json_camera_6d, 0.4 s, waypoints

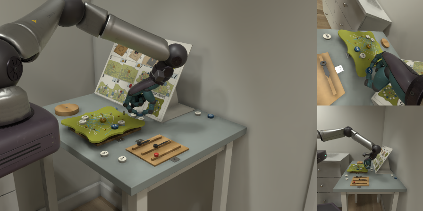R -64 31 1142, -1 93 37, -97 -9 20, 9, tips 18 29 107, 19 62 108, 7 44 65, -10 40 58, -21 40 52. Base. Camera 507, 2 -93 -37
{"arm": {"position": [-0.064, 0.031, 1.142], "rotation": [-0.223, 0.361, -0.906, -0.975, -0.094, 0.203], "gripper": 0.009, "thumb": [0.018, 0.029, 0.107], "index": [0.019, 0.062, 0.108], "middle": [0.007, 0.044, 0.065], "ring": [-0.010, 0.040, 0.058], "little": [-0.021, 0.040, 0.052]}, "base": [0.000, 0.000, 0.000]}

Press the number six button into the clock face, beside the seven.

{"arm": {"position": [-0.173, 0.040, 1.108], "rotation": [-0.254, 0.353, -0.901, -0.967, -0.105, 0.232], "gripper": 0.000, "thumb": [0.019, 0.042, 0.100], "index": [0.021, 0.048, 0.100], "middle": [0.007, 0.045, 0.062], "ring": [-0.011, 0.042, 0.057], "little": [-0.021, 0.041, 0.051]}, "base": [0.000, 0.000, 0.000]}
